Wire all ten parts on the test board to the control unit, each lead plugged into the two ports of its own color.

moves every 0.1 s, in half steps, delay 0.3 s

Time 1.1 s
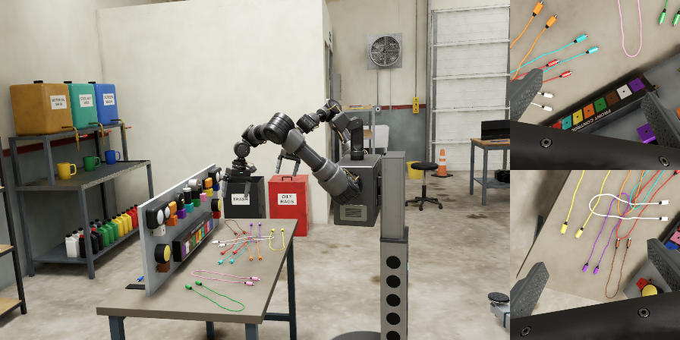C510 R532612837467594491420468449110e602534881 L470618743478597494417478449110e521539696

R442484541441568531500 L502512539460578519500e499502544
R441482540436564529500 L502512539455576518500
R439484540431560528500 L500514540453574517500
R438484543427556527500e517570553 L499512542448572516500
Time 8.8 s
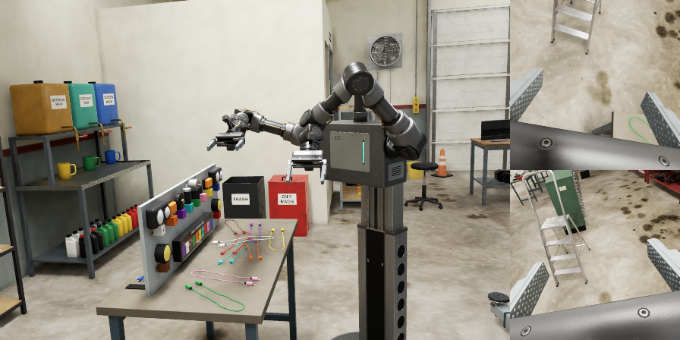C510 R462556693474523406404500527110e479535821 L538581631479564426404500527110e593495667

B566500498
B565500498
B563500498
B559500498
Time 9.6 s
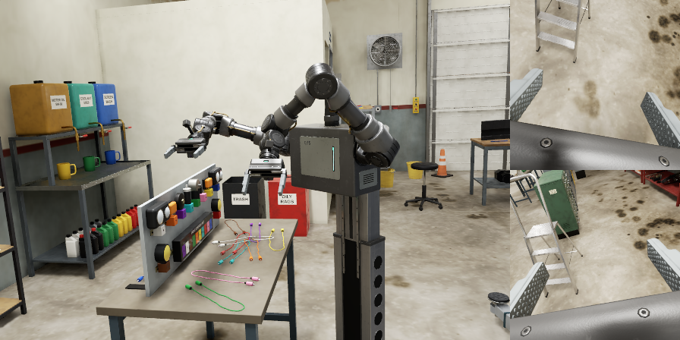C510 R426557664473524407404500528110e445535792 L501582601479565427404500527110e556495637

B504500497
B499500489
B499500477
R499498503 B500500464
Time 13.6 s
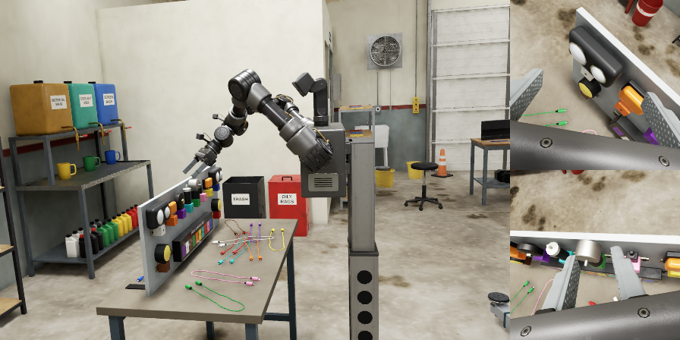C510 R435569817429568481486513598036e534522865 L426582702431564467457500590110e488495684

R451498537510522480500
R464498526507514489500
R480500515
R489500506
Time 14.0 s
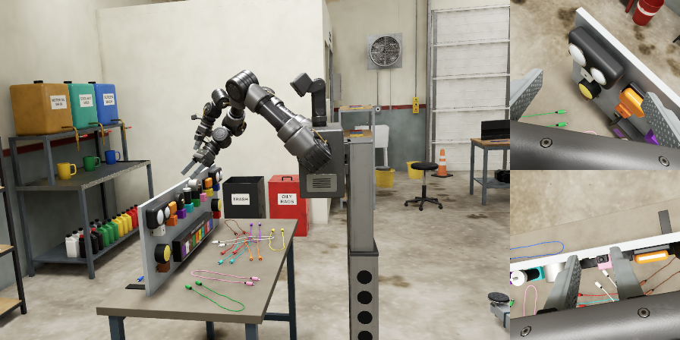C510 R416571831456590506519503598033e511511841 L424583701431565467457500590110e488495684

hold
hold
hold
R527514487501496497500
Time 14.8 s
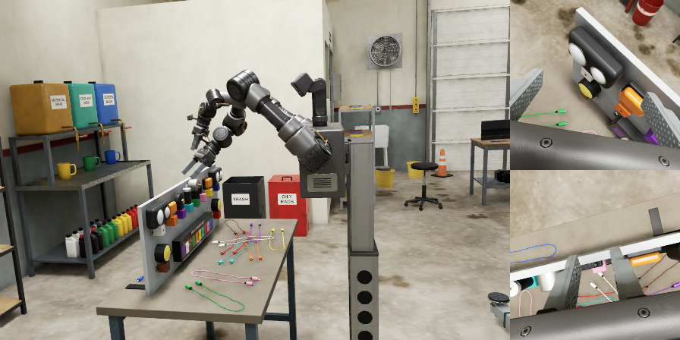C510 R416573832460591509522499598033e504512833 L425582701431565467457500590110e488495684

R620568441503464491500e548510554
R619570439503460491500e542514548
R619570437501458489500
R619570439501456489500
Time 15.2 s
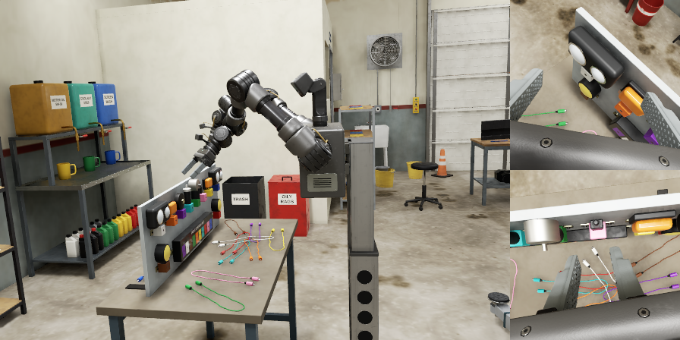C510 R433583823462592505507497600033e514513846 L425582701431565467457500590110e488495684

R617572440501452489500
R611580440500452492500e505530523
R598592440500450492500
R569608440498450492500
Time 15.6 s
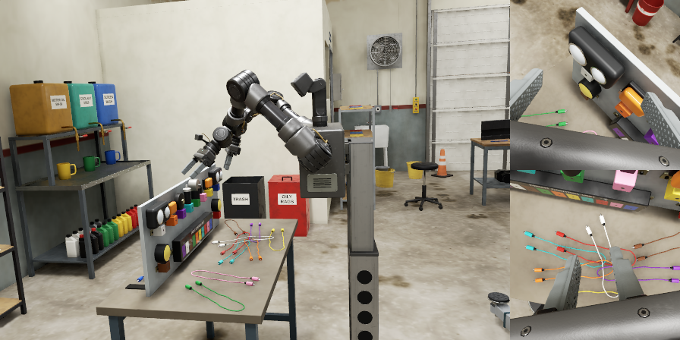C510 R456596811467594497480495598033e522516855 L425582701431565467457500590110e488495684

R539624444498450494500
R506634452497452497500e437594493
R485636459495454497500e439600488
R472636463496456499500e445604486
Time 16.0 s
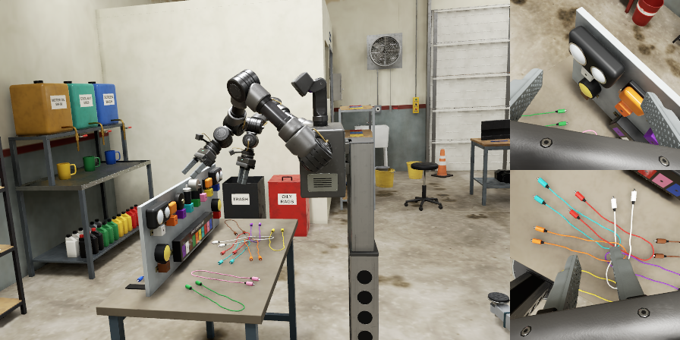C510 R476617798475596486445497583033e519524859 L425582701431564467457500590110e488495684

R469638462494458502500e450608480
R468638464494462502500
R466634465495466504500e467620475 Le501500502
R470624465495470504500e475616472
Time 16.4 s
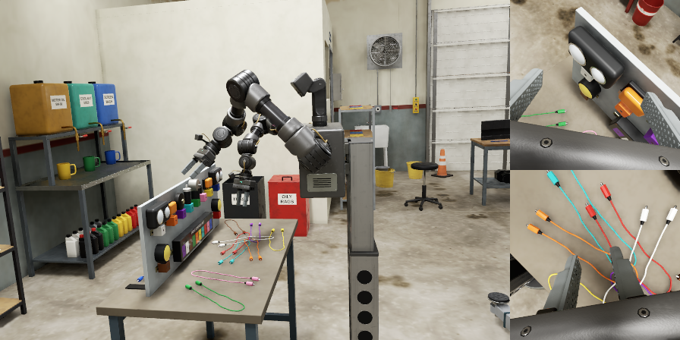C510 R474644790482596477421500562033e507544856 L425582701431565467457500590110e488495684

R476612470497476503500e477594467
R482590476497484503500
R486562481499492503500
R492534488
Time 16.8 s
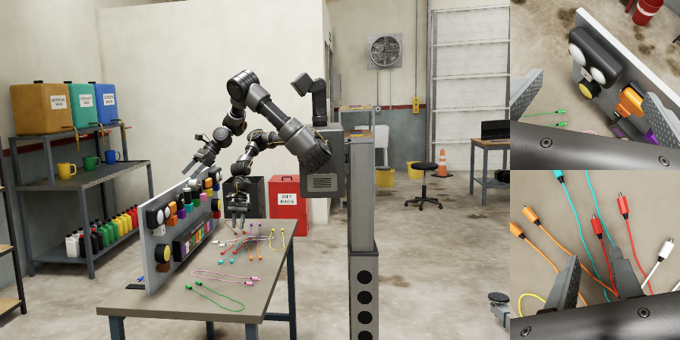C510 R468667783486595471410501544033e499566851 L425582701431565467457500590110e489495684

R496512495
hold
hold
hold
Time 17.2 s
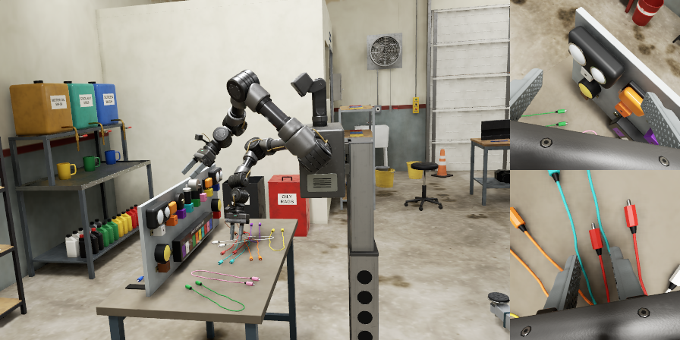C510 R466681779488594469407500537033e496577845 L425582701431565467457500590110e489495684

R496522493500500500494
R493544485
R492558482
R490552482
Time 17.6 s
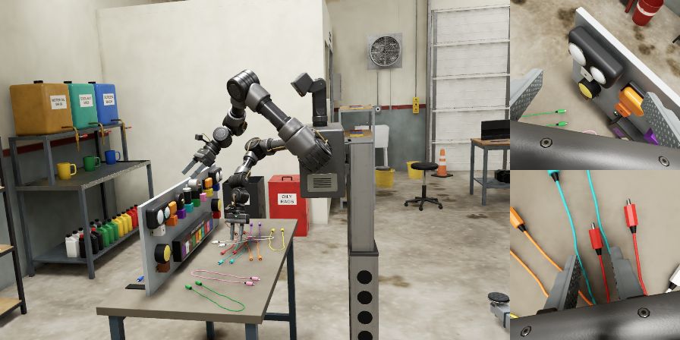C510 R466681779488594469407500537033e496577845 L425582701431565467457500590110e489495684

R493540485
R497528490
R498514494
R499506498501500502480
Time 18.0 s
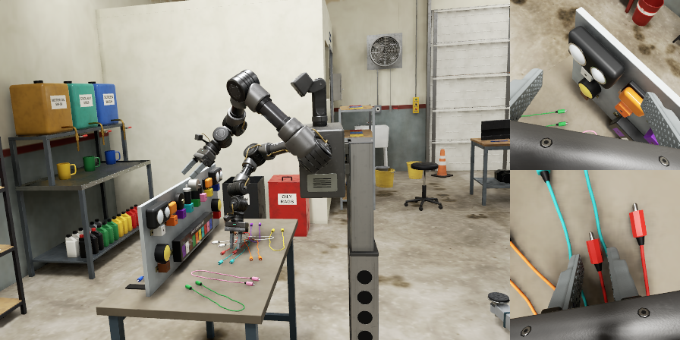C510 R464692776488594469407500537027e494584840 L425582701431565467457500590110e489495684

hold
hold
hold
hold
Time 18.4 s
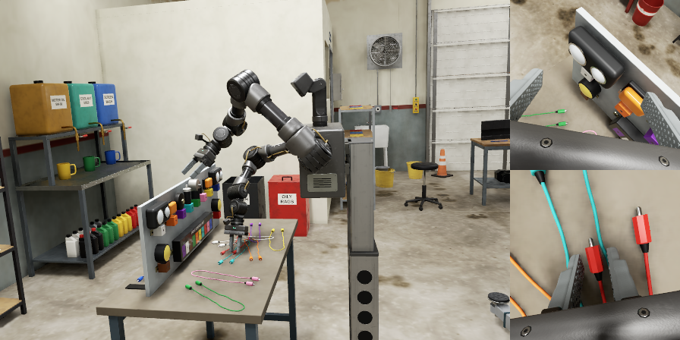C510 R463695775487594469407500537025e494588838 L425582701431565467457500590110e489495684

hold
R513472502500496500500
R530446503500486500500
R567444506500460500500
R604466509499430498500e520474536
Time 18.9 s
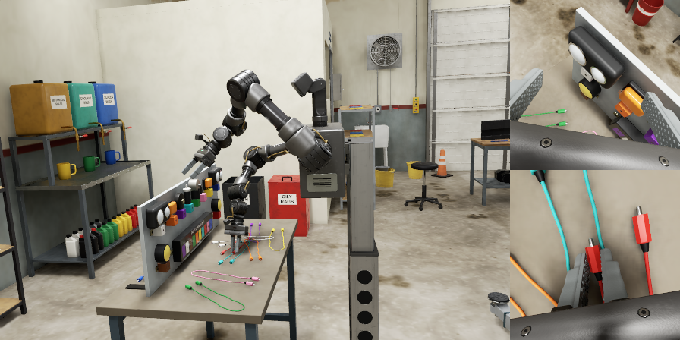C510 R463695775487594469407500537015e494588838 L425582701431565467457500590110e489495684

R622486514499412498500e523492533
R618500515499408498500e520508523
R607518514499416498500e510520505
R592534511499430498500
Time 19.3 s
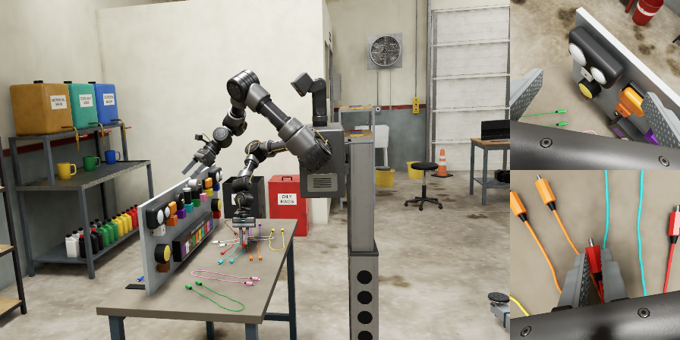C510 R478685776498594466400499505015e496581844 L425582701431565467457500590110e489495684

R561544506499456498500
R528542502500480500500
R507528502
R501512502500500500518
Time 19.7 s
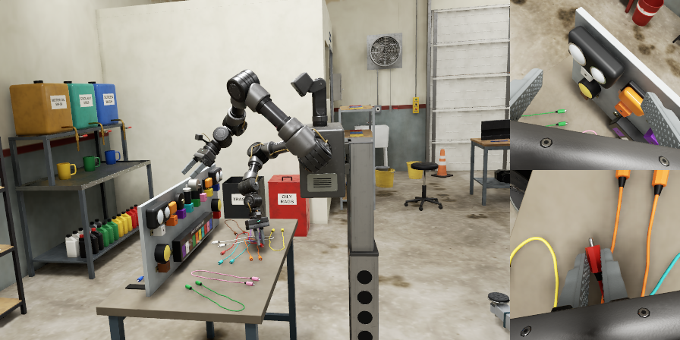C510 R497688779514594469409500458015e499584847 L425582701431565467457500590110e489495684

R500502500500500500500
hold
hold
R498496501
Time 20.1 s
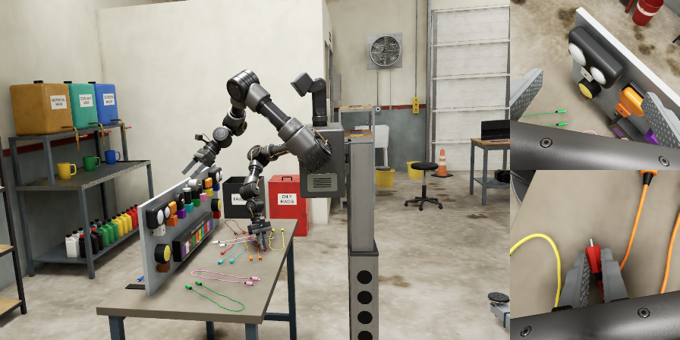C510 R500694779517594470414500450021e499588845 L425582701431565467457500590110e489495684

R495480506
R493460513
R490446516
R489444518
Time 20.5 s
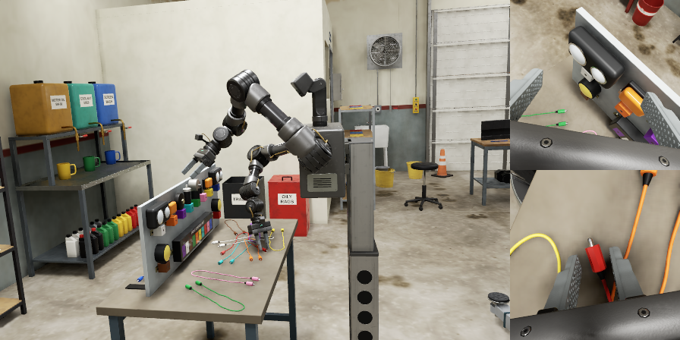C510 R500694779517594470414500449033e499588845 L425582701431565467457500590110e489495684

R492452515
R495464512
R495480506
hold
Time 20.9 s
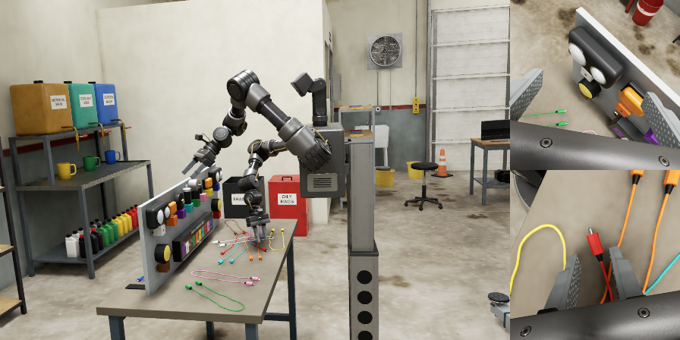C510 R498684783517594470414500450033e500580849 L425582701431565467457500590110e489495684

hold
hold
R485496480496512499500
R467490456487524498500
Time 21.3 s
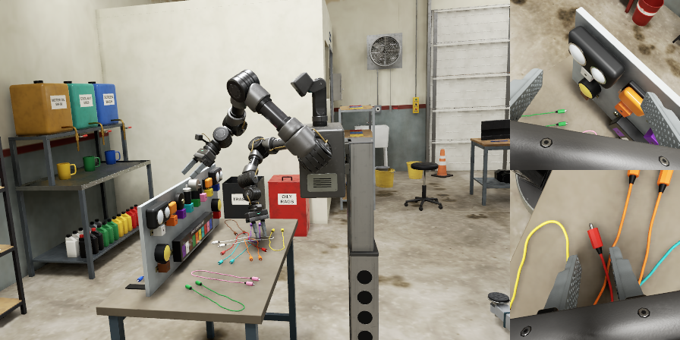C510 R497680784517594470414500450033e501577851 L425582701431565467457500590110e489495684

R452488435478542496500e508518504
R446490427470552493500e515532508
R452500427468554491500e519546507
R459512431470546491500
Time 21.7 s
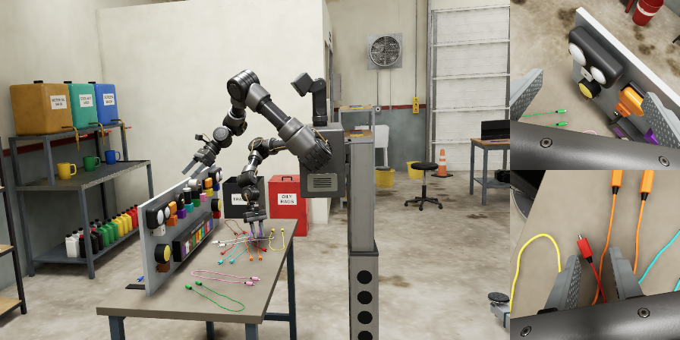C510 R493679778515592464409498459033e501578850 L425582701431565467457500590110e489495684

R477522446479532492500
R490524461488518495500
R498518480
hold
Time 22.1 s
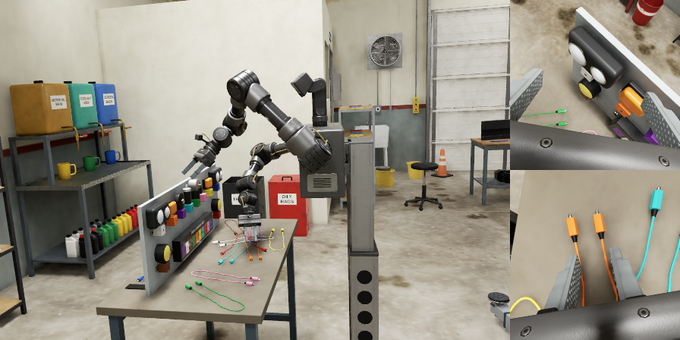C510 R484680764504582443400500492033e503585851 L425582701431565467457500590110e489495684

hold
hold
hold
hold
R502520485498496501494
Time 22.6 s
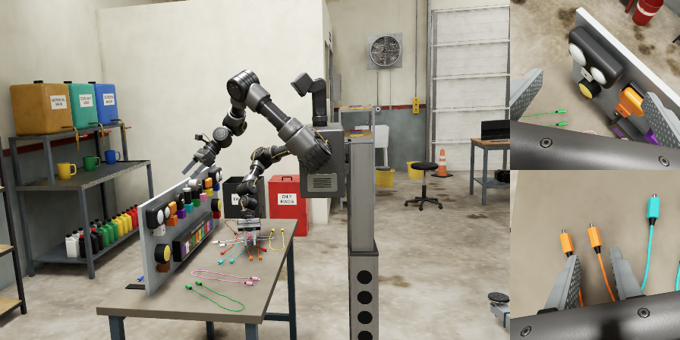C510 R484683761502580440400501497033e504591849 L425582701431565467457500590110e489495684

R501538468498492501500
R504550459500490500500
R501546462
R503538470500496500500
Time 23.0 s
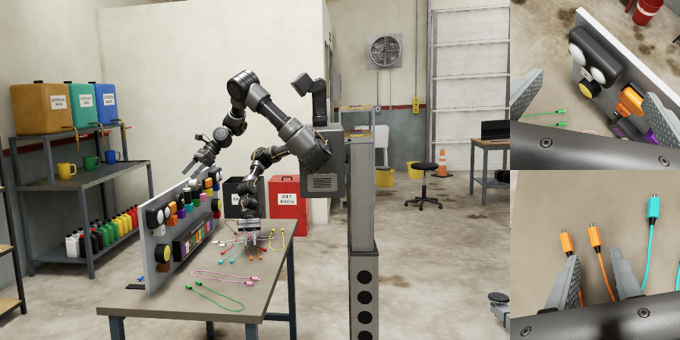C510 R484683761502580440400500497033e503592848 L425582701431565467457500590110e489495684

R502526480
R501514491
R501506497500500500481
R500500500
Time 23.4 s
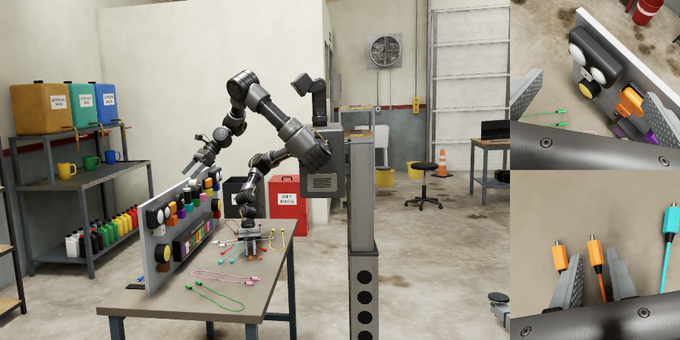C510 R484693753506580440400500491027e500599840 L425582701431565467457500590110e489495684

hold
hold
R500494500500502500500
R496470501500506500500
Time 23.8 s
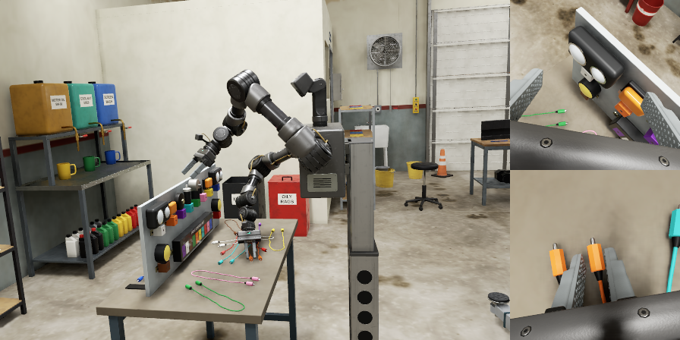C510 R484695752506580440400500490023e500600839 L425582701431565467457500590110e489495684

R489442504501516502500
R467424515501540502500
R443422526502568499500
R425436536499584498500e526476542
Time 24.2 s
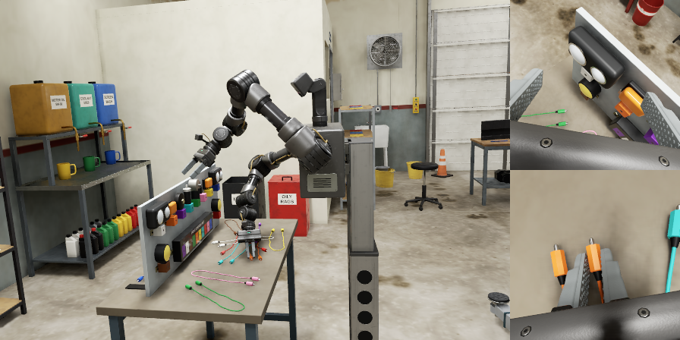C510 R484693752505580440400500492015e500599840 L425582701431565467457500590110e489495684

R420452538500588500500e519488528
R418468540500590500500e510498512
R421474542502590499500
R425478542500588500500
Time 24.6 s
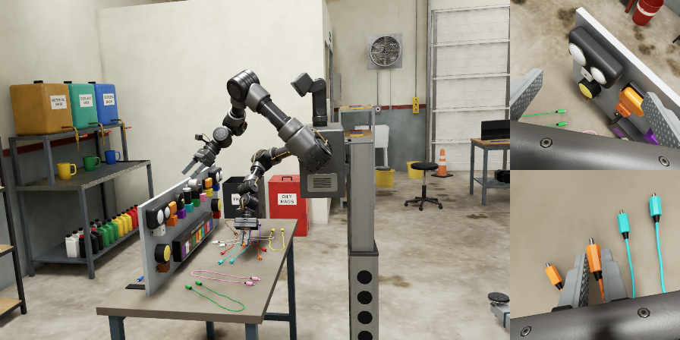C510 R474678756482580443405500531015e504593849 L425582701431565467457500590110e489495684

R429482541502584499500
R433486540502578499500
R434490538502572499500
R430496537502572499500
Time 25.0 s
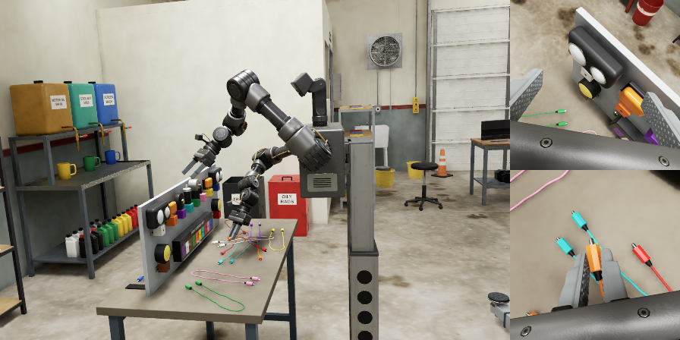C510 R459673765453581464440501580015e505593849 L425582701431565467457500590110e489495684

R424504539502570499500
R420520533502560499500
R420532527502546499500
R433528519502526499500
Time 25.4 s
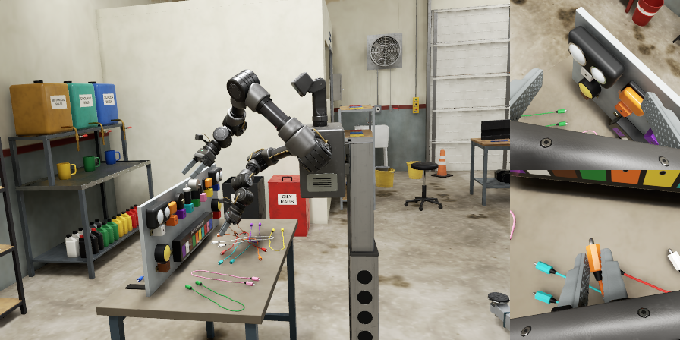C510 R445670773442581492487501599015e497593840 L425582701431565467457500590110e489495684

R449514512
R473504507
R492502500
hold
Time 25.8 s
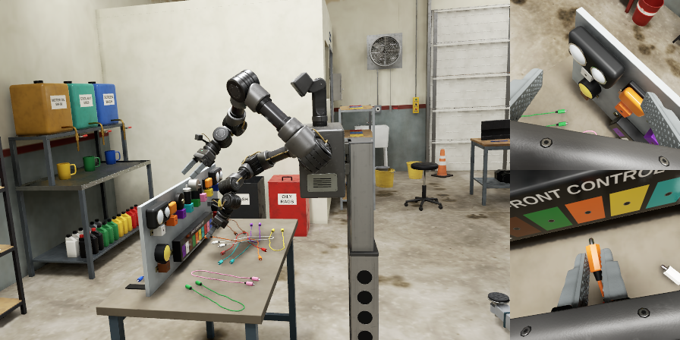C510 R430675778442581512520500598015e491596828 L425582701431565467457500590110e489495684

hold
hold
hold
R494502502
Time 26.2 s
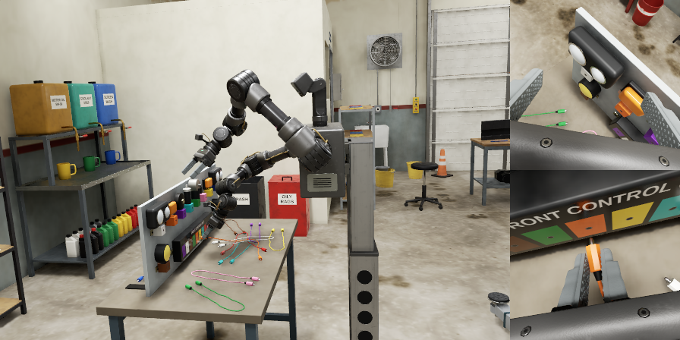C510 R427675779442581512520500598015e491596826 L425582701431565467457500590110e489495684

R487502504
R480500504
R480500504
R482500504501500502500
R482500504
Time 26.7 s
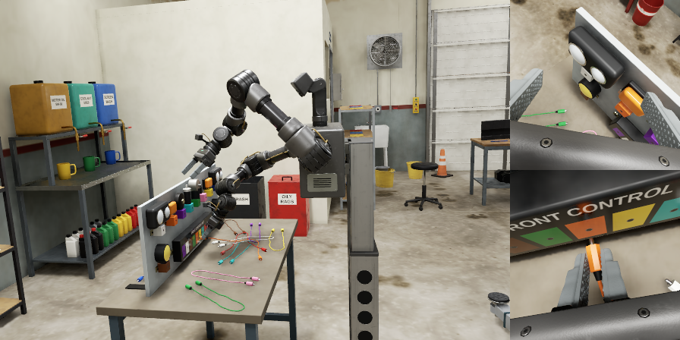C510 R425676779442581512520500598015e490596826 L425582701431565467457500590110e489495684

R475498506
R464498507
R465500509
R471500507
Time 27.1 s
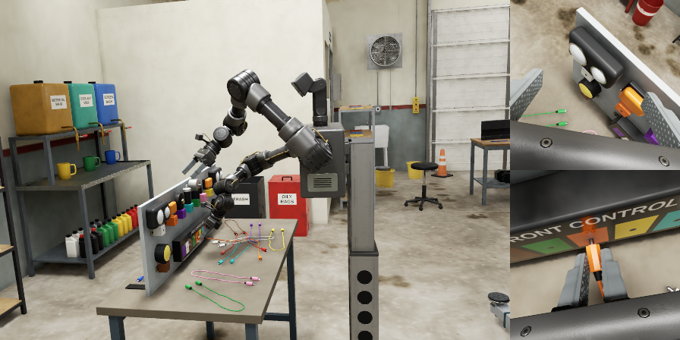C510 R423676780443581512520500598015e490596825 L425582701431564467457500590110e489495684

hold
R477500507
R490500503e498494501
R503500501
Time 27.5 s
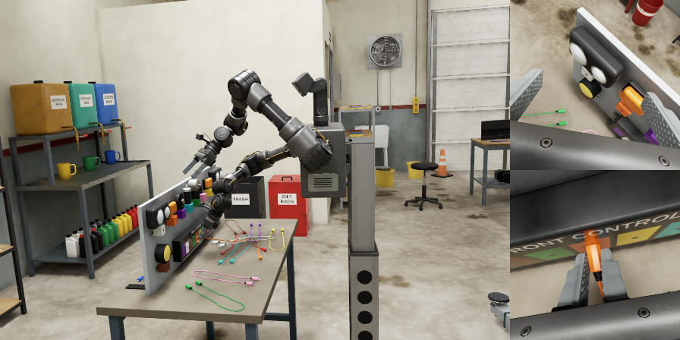C510 R421676780443582511519500598015e489595824 L426582701431564467457500590110e489495684

R504500501
hold
R504500499
hold
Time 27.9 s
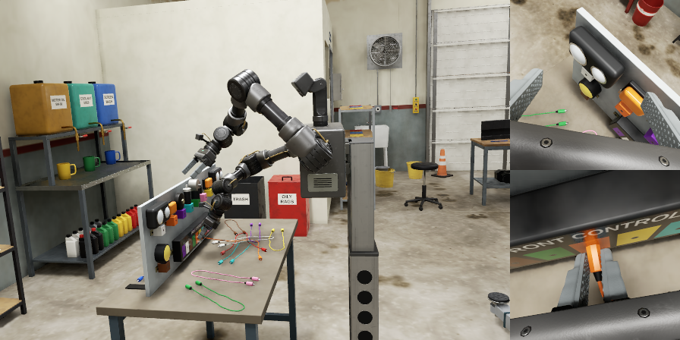C510 R421676780443581512520500598015e489594825 L425582701431565467457500590110e489495684

hold
R500500500
hold
hold
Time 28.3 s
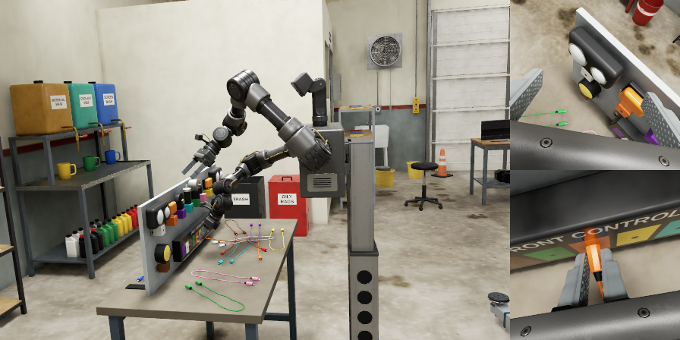C510 R421676780442580512520500598015e489595825 L425582701431565467457500590110e488495684

hold
R500500500
hold
hold
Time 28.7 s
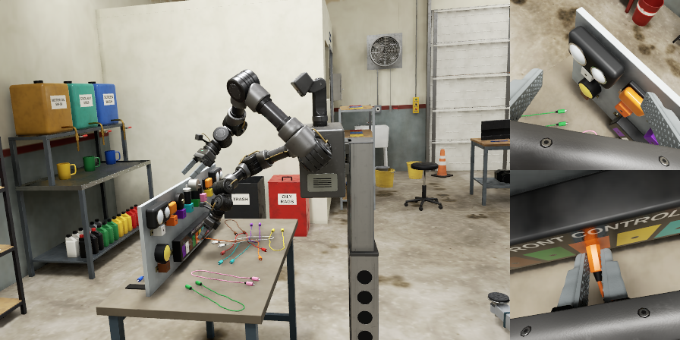C510 R421676780442580512520500598015e489595825 L425582701431565467457500590110e489495684

hold
R500500500500500500512
hold
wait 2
R506494498 L506504498500500500460
